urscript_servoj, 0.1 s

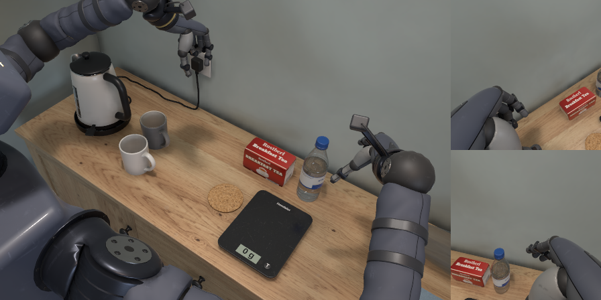R joints 51 77 -34 99 94 -58 31, 560 -373 304, 12 52 -84, 99 -9 8, 96, tips 15 -12 123, 21 106 124, 4 106 125, -13 107 122, -28 104 102. L joints 88 24 -60 96 64 -95 63, 572 32 356, -6 -19 -98, -100 8 4, 30, tips 15 -16 124, 16 -77 125, 6 -44 74, -10 -40 66, -22 -40 60. Torso joints 693. Camera -54 -470 902, 58 38 -72, 58 -81 3
servoj([0.8983, 1.3506, -0.5981, 1.7300, 1.6490, -1.0166, 0.5397]) # right
rq_move(0) # right
set_thumb([0.015, -0.012, 0.123]) # right
set_index([0.021, 0.106, 0.124]) # right
set_middle([0.004, 0.106, 0.125]) # right
set_ring([-0.013, 0.107, 0.122]) # right
set_little([-0.028, 0.104, 0.102]) # right
servoj([1.5431, 0.4176, -1.0420, 1.6765, 1.1158, -1.6565, 1.0991]) # left
rq_move(177) # left
set_thumb([0.015, -0.016, 0.124]) # left
set_index([0.016, -0.077, 0.125]) # left
set_middle([0.006, -0.044, 0.074]) # left
set_ring([-0.010, -0.040, 0.066]) # left
set_little([-0.022, -0.040, 0.060]) # left
set_torso([0.693])

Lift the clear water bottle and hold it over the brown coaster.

servoj([0.7793, 1.3267, -0.5861, 1.6642, 1.7805, -0.8399, 0.4725]) # right
servoj([1.5125, 0.4226, -1.0102, 1.7022, 1.1442, -1.6289, 1.1174]) # left
rq_move(176) # left
set_thumb([0.014, -0.016, 0.124]) # left
set_index([0.015, -0.078, 0.125]) # left
set_middle([0.006, -0.044, 0.075]) # left
set_ring([-0.010, -0.040, 0.067]) # left
set_little([-0.021, -0.040, 0.060]) # left
